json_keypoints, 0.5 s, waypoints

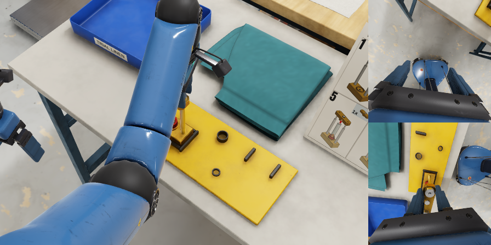R 637 -180 182, 0 0 -100, -100 1 0, 31. L 443 121 131, 8 -9 -99, -11 -99 9, 94. Base. Camera 108 -373 912, 53 19 -83, 31 -95 -2
{"right": {"points": [637.4, -180.3, 302.4, 662.4, -180.3, 182.3, 611.6, -179.7, 182.5]}, "left": {"points": [434.1, 132.0, 250.5, 437.1, 64.2, 136.3, 449.5, 177.1, 126.6]}, "base": [0.0, 0.0, 0.000]}

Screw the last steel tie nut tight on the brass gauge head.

{"right": {"points": [637.3, -179.7, 302.1, 649.8, -172.5, 182.0, 623.6, -186.7, 182.1]}, "left": {"points": [434.0, 132.0, 250.5, 437.1, 64.2, 136.3, 449.5, 177.1, 126.5]}, "base": [-0.1, 0.1, 0.000]}
